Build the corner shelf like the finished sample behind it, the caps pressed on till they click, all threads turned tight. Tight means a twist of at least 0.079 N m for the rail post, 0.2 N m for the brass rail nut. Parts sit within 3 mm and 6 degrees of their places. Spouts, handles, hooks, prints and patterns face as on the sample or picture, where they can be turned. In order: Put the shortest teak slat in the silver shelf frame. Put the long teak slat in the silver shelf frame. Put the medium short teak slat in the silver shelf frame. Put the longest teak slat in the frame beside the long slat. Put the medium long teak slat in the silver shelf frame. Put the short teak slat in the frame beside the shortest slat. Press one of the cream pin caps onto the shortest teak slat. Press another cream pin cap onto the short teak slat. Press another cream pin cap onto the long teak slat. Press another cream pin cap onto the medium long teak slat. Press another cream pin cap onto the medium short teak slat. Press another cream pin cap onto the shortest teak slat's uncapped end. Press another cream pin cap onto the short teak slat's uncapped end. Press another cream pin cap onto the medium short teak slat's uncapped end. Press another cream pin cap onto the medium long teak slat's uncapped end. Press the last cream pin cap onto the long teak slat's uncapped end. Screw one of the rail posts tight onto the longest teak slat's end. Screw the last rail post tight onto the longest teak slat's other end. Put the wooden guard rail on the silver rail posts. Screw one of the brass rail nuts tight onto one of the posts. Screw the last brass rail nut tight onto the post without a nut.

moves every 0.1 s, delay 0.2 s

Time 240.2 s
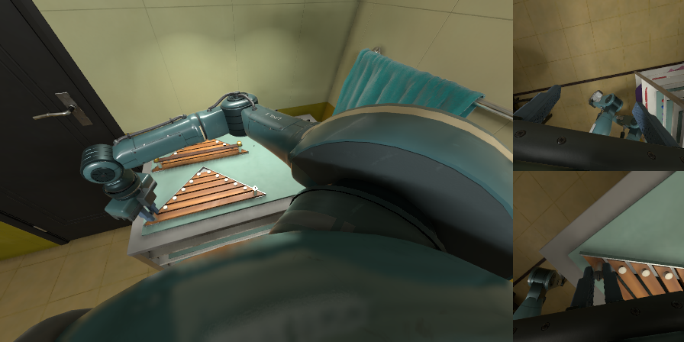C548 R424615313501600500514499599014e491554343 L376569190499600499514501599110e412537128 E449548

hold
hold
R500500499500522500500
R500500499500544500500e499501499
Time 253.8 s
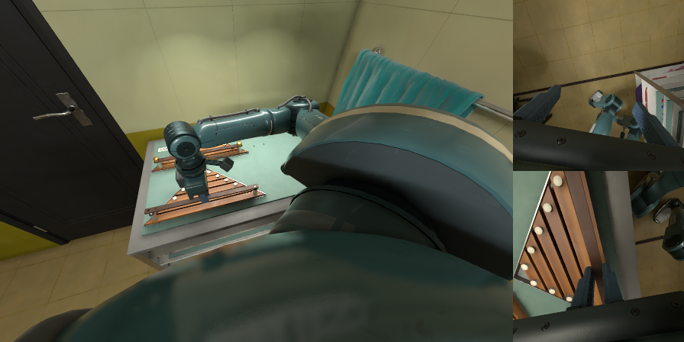C548 R462610323500600500528500404014e530561353 L376569190499600499514501599110e412537128 E449548

hold
hold
R499502500
R500504500
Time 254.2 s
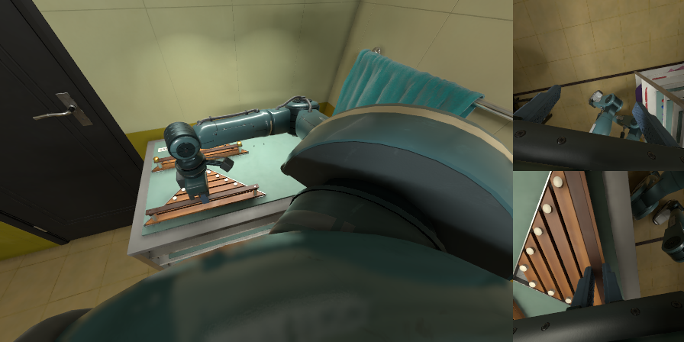C548 R462610323502600500528500404014e529562353 L376569190499600499514501599110e412537128 E449548

R500505500
R500504500
hold
hold
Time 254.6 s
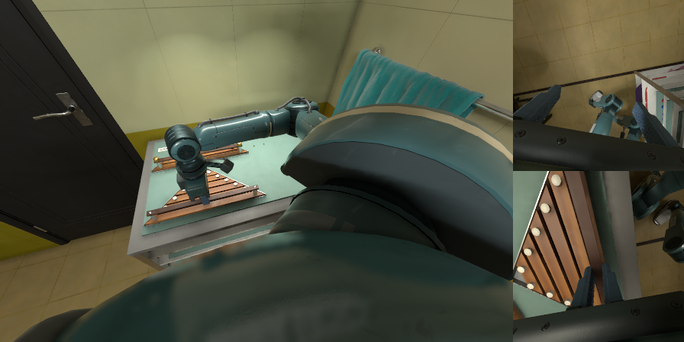C548 R462612323502600500528500404014e529562353 L376569190499600499514501599110e412537128 E449548

R500501500500500500510
hold
hold
hold
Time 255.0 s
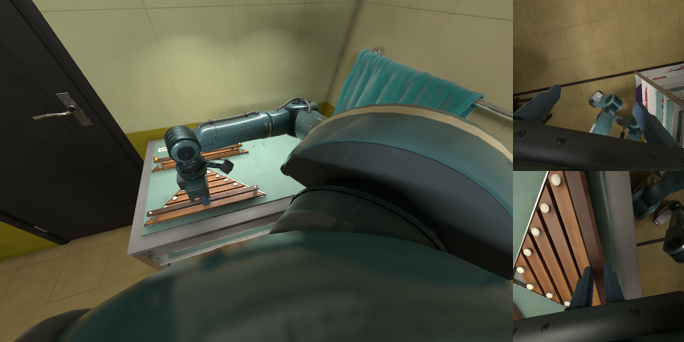C548 R462612323502600500528500404024e529562353 L376569190499600499514501599110e412537128 E449548

hold
hold
R500492501
R503485503500500500511
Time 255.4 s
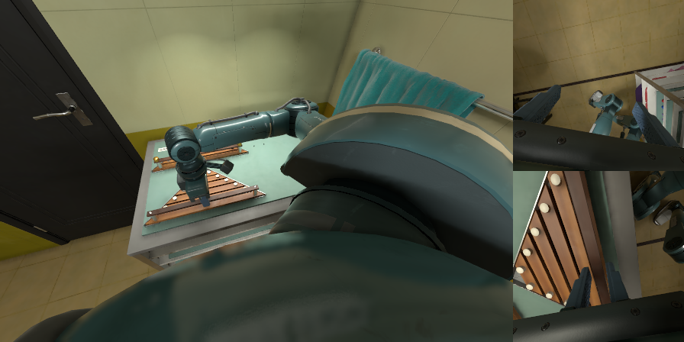C548 R462612323502600500528500404024e529562353 L376569190499600499514501599110e412537128 E449548

R514485515500499500500
R527490528500497500500
R534495535500496500500
R536499536500495500500
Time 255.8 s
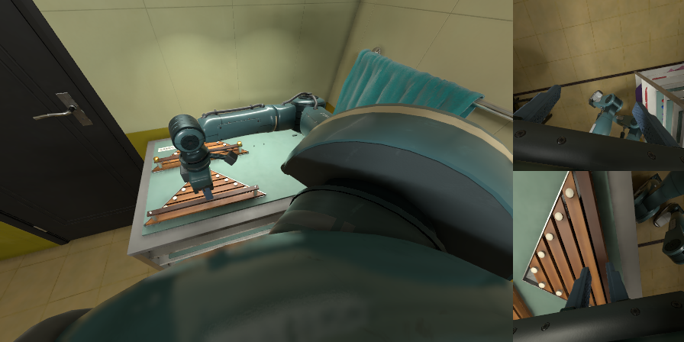C548 R469607329501600500530500405026e538558354 L376569190499600499514501599110e412537128 E449548

R537500538500494500500
R538500538500494500500
R537500538500494500500
R537500538500493500500
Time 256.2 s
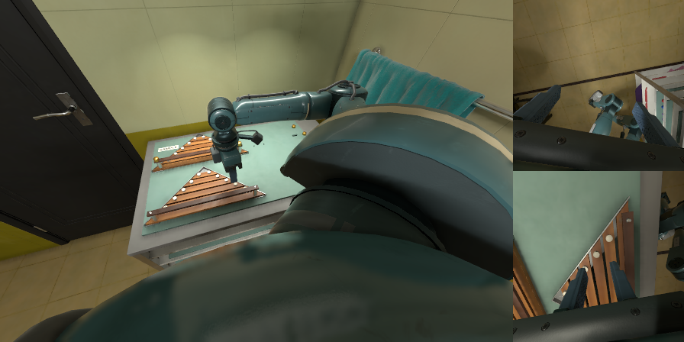C548 R485606345501600500538499407035e559550350 L376569190499600499514501599110e412537128 E449548

R537500538500492500500
R536500538500492500500
R536500538500492499500
R537500538500492499500
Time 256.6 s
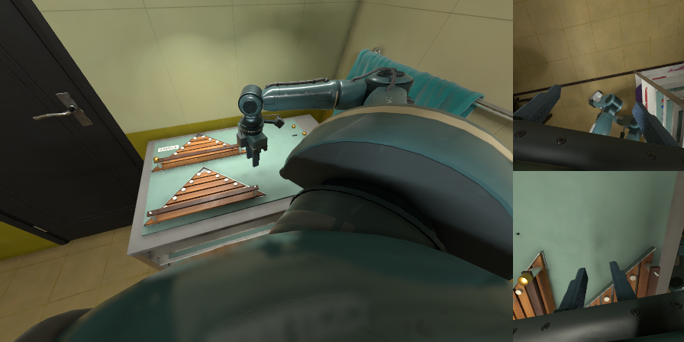C548 R502606362500600499548499412035e573542344 L376569190499600499514501599110e412537128 E449548

R537500538501492500500
R537500538501492500500
R537500538500492500500
R537500538500492500500
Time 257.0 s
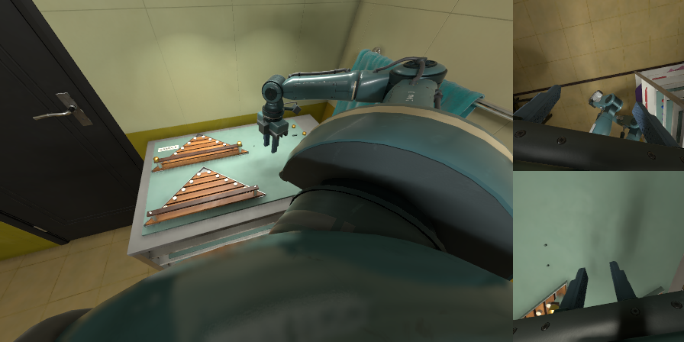C548 R518606378499600499558500419035e580536339 L376569190499600499514501599110e412537128 E449548

R536500538500492500500
R536500537500493500500
R537500537501493500500
R537500538501494499500
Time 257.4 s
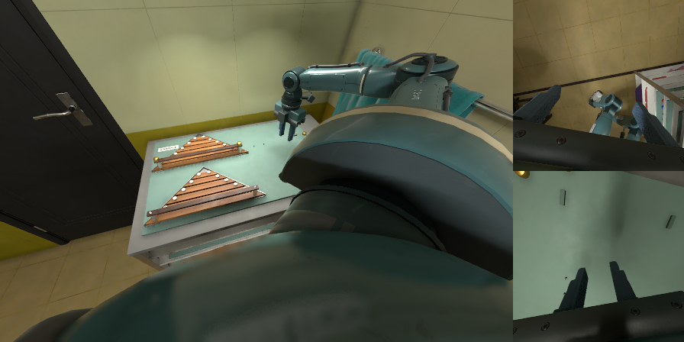C548 R535606395499600499567500426035e580535339 L376569190499600499514501599110e412537128 E449548

R536500538501494499500
R535503537500495500500
R531509532500496500500
R525516526501497499500
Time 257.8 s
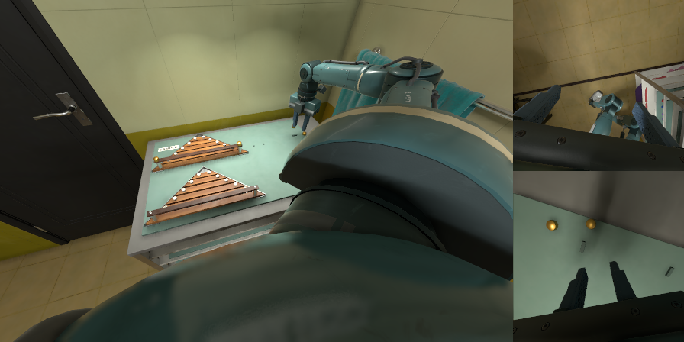C548 R551606412498600500573501432035e576540342 L376569190499600500514501599110e412537128 E449548

R514518516501498499500
R505515506
R501508501
hold
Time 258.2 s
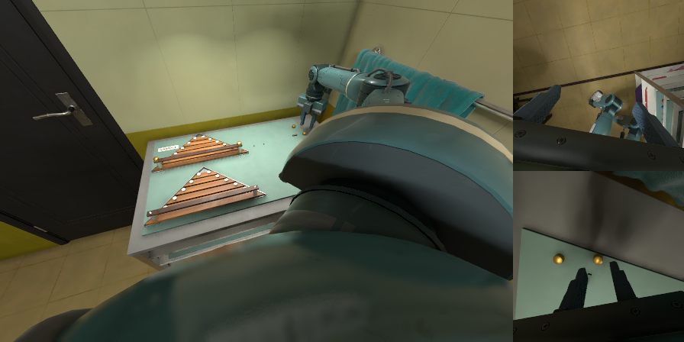C548 R558613419498600500575501434035e569545346 L376569190499600499514501599110e412537128 E449548

hold
hold
R499506501
R499512501
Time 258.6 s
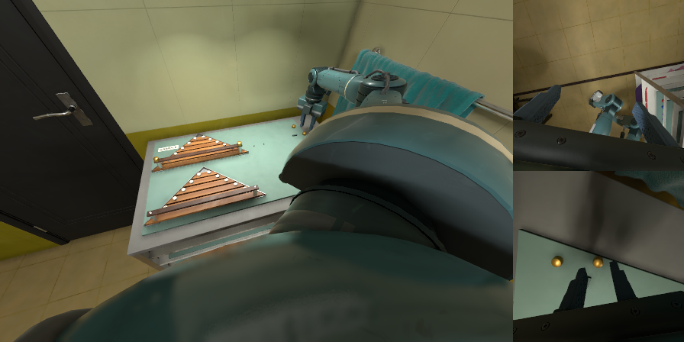C548 R559613419499600500575501434035e569546346 L376569190499600499514501599110e412537128 E449548

R499516500
R500517500
R500513500
R499508500
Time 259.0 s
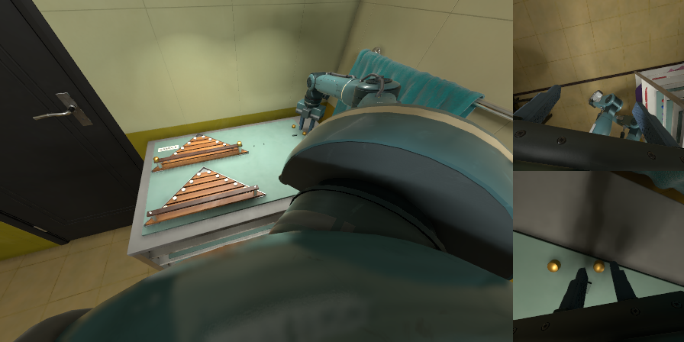C548 R558619420499600501575501434035e567548347 L376569190499600499514501599110e412537128 E449548

hold
R500501500
R501500500500500500465
R500500500
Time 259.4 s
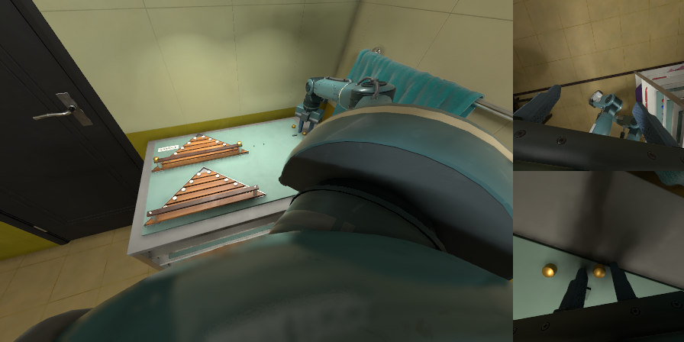C548 R558622420499600501575501434035e566549347 L376569190499600499514501599110e412537128 E449548

hold
hold
hold
hold
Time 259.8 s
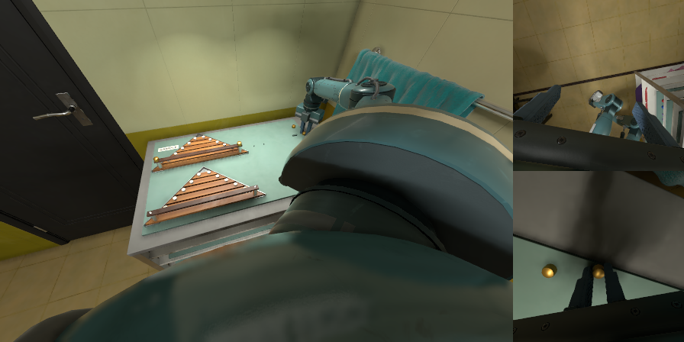C548 R558622420499600501575501434017e567549347 L376569190499600499514501599110e412537128 E449548

hold
hold
R500491500
R499481498500499500500
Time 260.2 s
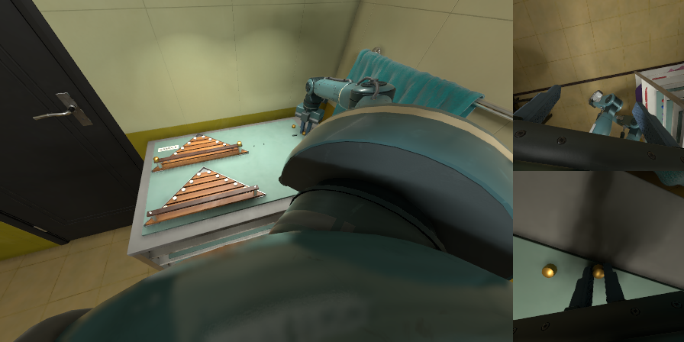C548 R558622420499600501575501434017e566549347 L376569190499600499514501599110e412537128 E449548

R495469491500497500500
R489462482500493500500
R481468471500487500500
R474480460499480500500
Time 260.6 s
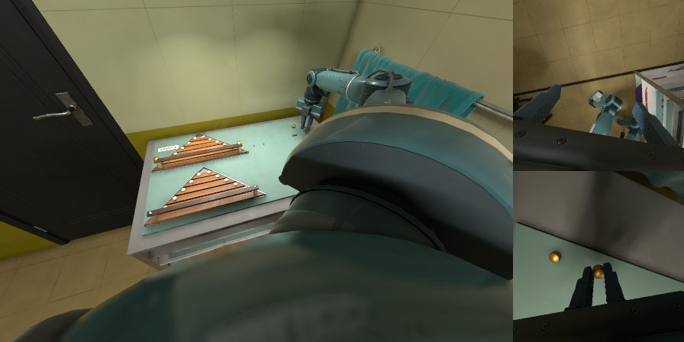C548 R556609415499600501579501438017e574542343 L376569190499600499514501599110e412537128 E449548

R471492454499475500500
R470498453499471501500
R470500453499468501500
R470501453499467500500
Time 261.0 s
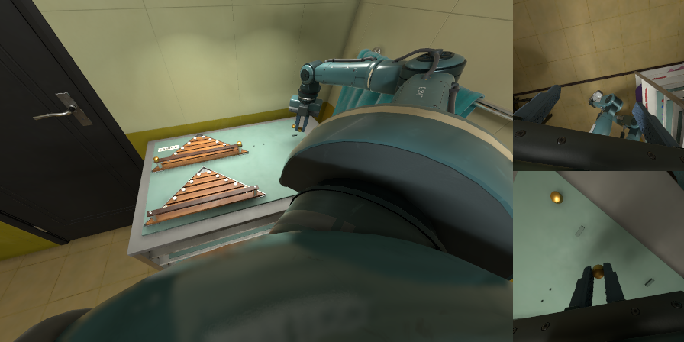C548 R543604396499600501596501471017e583531336 L376569190499600499514501599110e412537128 E449548

R470501453499465500500e507497493
R470501454499464500500e505499495
R469500454500464501500
R470501453499464500500
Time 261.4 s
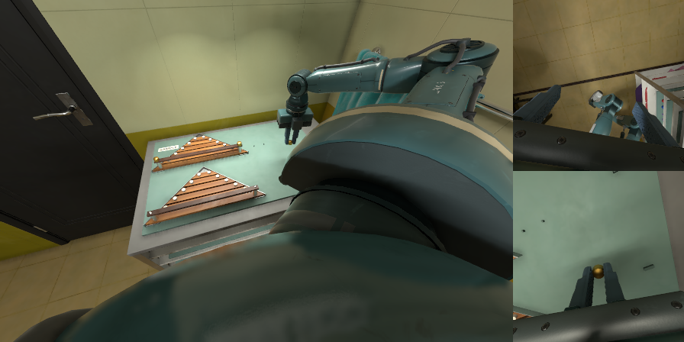C548 R530605376500600500597500523017e586528332 L376569190499600499514501599110e412538128 E449548

R470500454499465500500
R470501454499467500500
R470500454500469500500
R470500455500472500500
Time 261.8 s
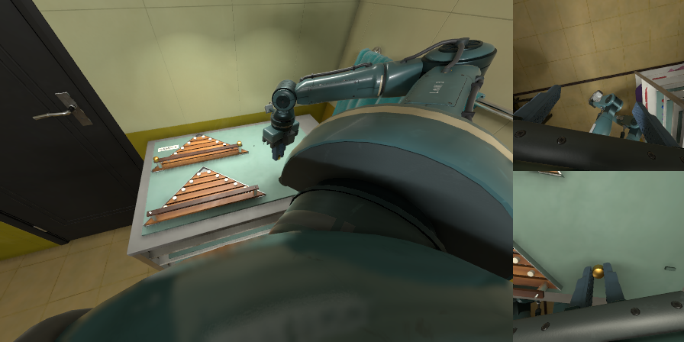C548 R516605355500600500572500570017e585530334 L376569190499600499514501599110e412537128 E449548

R472500458499477500500
R476500462499482501500
R482500472499488501500
R489500483500494500500
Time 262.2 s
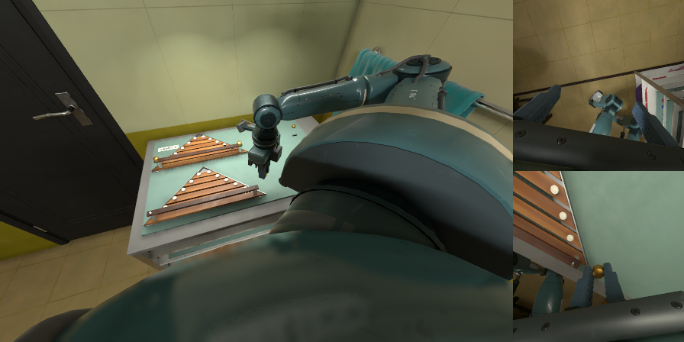C548 R504605337501600500541500591017e577538341 L376569190499600499514501599110e412537128 E449548

R495500493500498500500
hold
hold
R497505501
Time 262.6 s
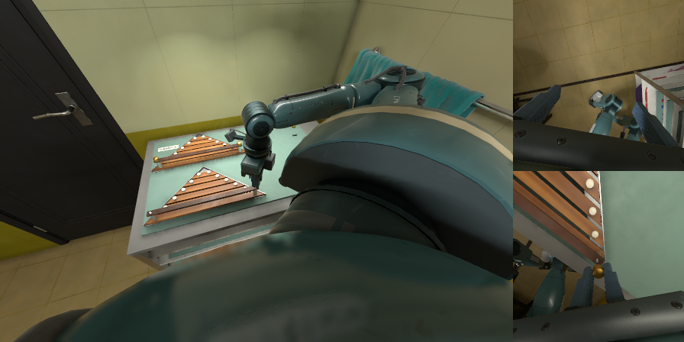C548 R501605332500600500536500593017e574542343 L376569190499600499514501599110e412537128 E449548

R494509502
R496509501
R499507501
R500507500
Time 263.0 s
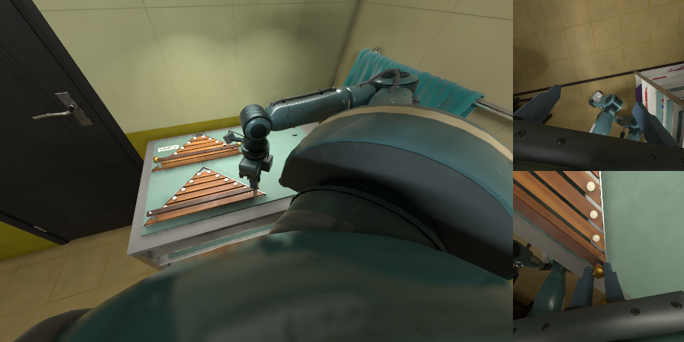C548 R500608333501600500536500593017e572544344 L376569190499600499514501599110e412537128 E449548

R500506500
R500504500
hold
hold
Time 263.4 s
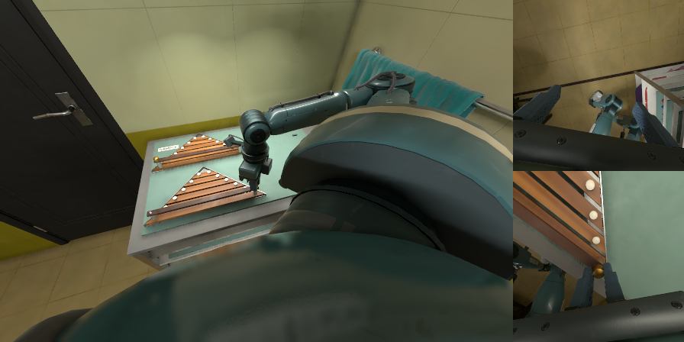C548 R500610333501600500536500593017e572545344 L376569190499600499514501599110e412537128 E449548

R500502500500522500500
R500502500500544500500
R500502500499551500500
R500502500500552500500
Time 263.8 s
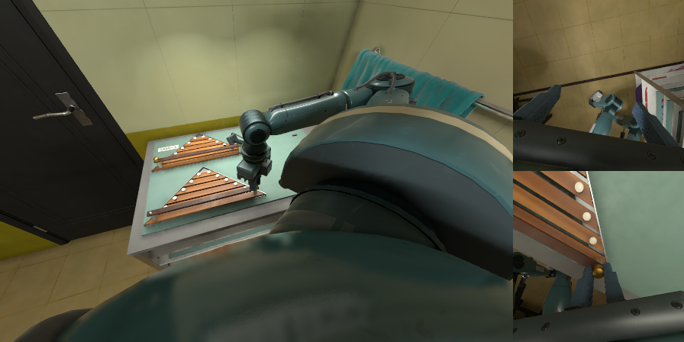C548 R499610333501600500564499577017e572545345 L376569190499600499514501599110e412537128 E449548

R500502500500553500500
R500502500500553501500
R500502500500553501500
R499502500500553500500
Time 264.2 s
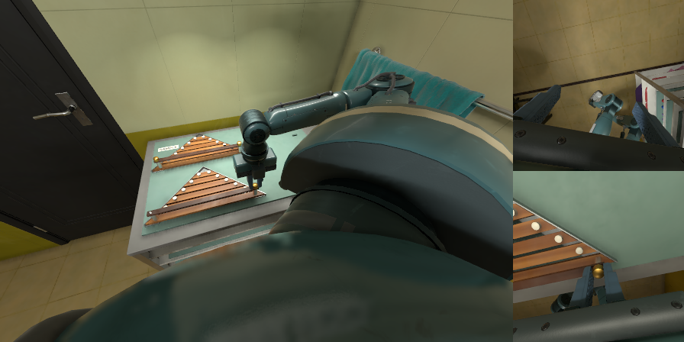C548 R500610333501600500600499508017e572545344 L376569190499600499514501599110e412537128 E449548

R499502500500552501500
R499501500500552501500e500495501
R499501500500553500500
R499501500500553501500
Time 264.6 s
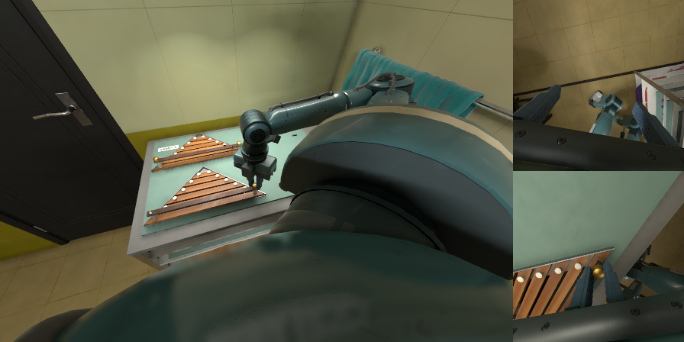C548 R500610333501600499576499435017e572544345 L376569190499600499514501599110e412537128 E449548

R499501500500553501500
R499501500500553500500
R499501500500552501500
R499501500501553501500
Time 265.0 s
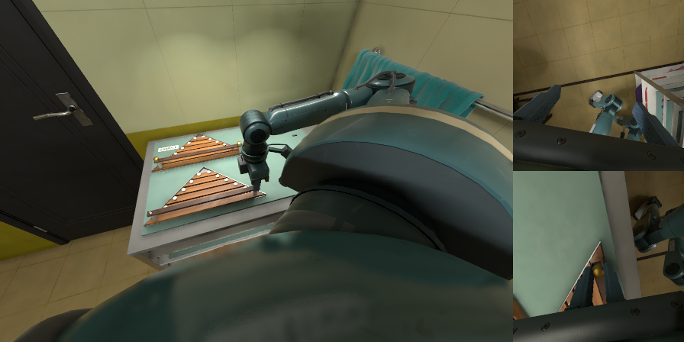C548 R500610333501600499506499400017e572544345 L376569190499600499514501599110e412537128 E449548

R499501500501553500500
R499501501500552500500
R499501501500553500500
R499501501501553500500
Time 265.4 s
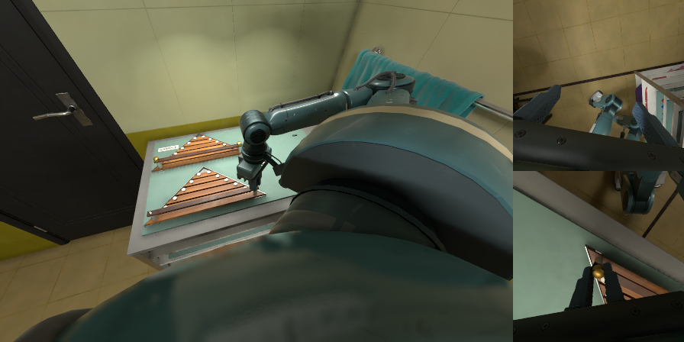C548 R500610333501600499433500426017e572544344 L376569190499600499514501599110e412537128 E449548

R499501501501553500500
R499501501500553500500
R499501501500552500500
R499501501500549500500
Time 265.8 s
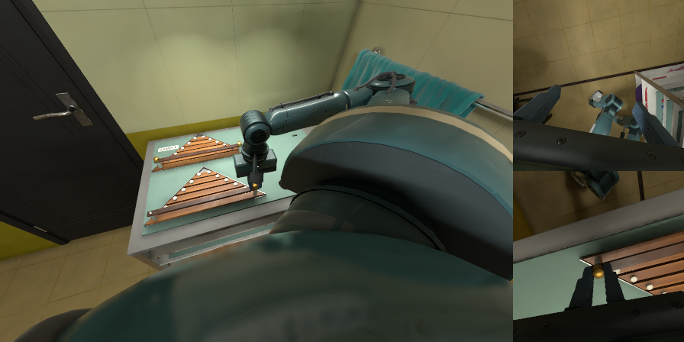C548 R500610333501600499400500497017e572545344 L376569190499600499514501599110e412537128 E449548

R500501501500531500500
hold
hold
hold
